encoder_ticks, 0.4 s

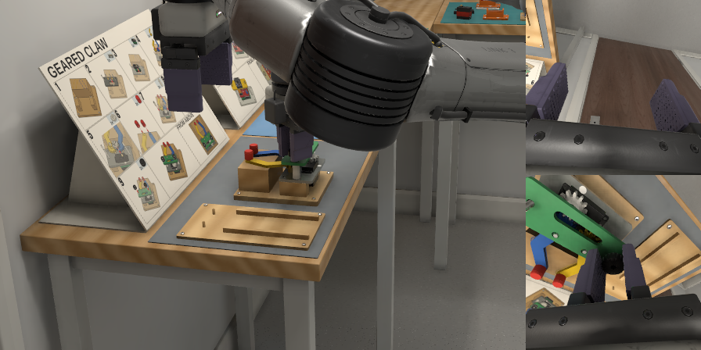R joints 95 30 -106 105 -89 76 -155, 493 -100 90, 0 0 -100, -76 65 0, 23. L joints 109 53 -88 102 105 -104 51, 499 292 315, 0 0 -100, 0 100 0, 94. Torso joints 316. Camera 148 1203 605, 27 -88 -38, -96 -28 -4
3131,2388,839,3247,1031,2911,286,23,3284,2653,1044,3206,3239,867,2624,94,316

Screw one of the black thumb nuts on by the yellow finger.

3127,2387,837,3246,1026,2908,313,0,3284,2653,1044,3206,3239,867,2623,94,316
